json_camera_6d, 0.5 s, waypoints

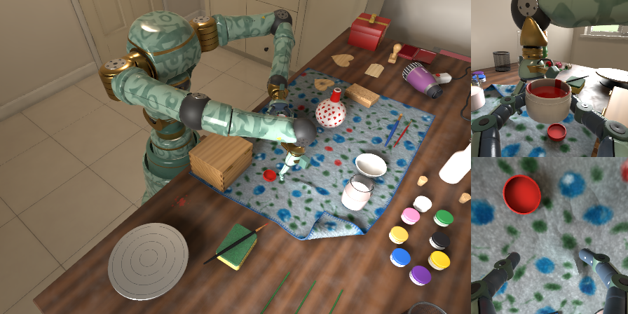R 154 43 839, -1 58 81, 77 -51 38, 50, tips 0 -30 96, 0 30 97. L 128 -102 851, -4 75 -67, -100 -2 3, 28, tips 0 19 96, 0 -20 96. Camera 1463, 0 -67 -75
{"right": {"position": [0.154, 0.043, 0.839], "rotation": [-0.640, -0.629, 0.441, 0.768, -0.515, 0.381], "gripper": 0.050, "thumb": [0.000, -0.030, 0.096], "index": [0.000, 0.030, 0.097]}, "left": {"position": [0.128, -0.102, 0.851], "rotation": [-0.009, -0.666, -0.746, -0.999, -0.025, 0.035], "gripper": 0.028, "thumb": [0.000, 0.019, 0.096], "index": [0.000, -0.020, 0.096]}}

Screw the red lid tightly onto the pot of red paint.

{"right": {"position": [0.140, 0.040, 0.830], "rotation": [-0.200, -0.907, 0.372, 0.979, -0.170, 0.111], "gripper": 0.049, "thumb": [0.000, -0.031, 0.096], "index": [0.000, 0.030, 0.097]}, "left": {"position": [0.128, -0.102, 0.851], "rotation": [-0.002, -0.666, -0.746, -0.999, -0.029, 0.029], "gripper": 0.013, "thumb": [0.000, -0.010, 0.080], "index": [0.000, 0.020, 0.069]}}
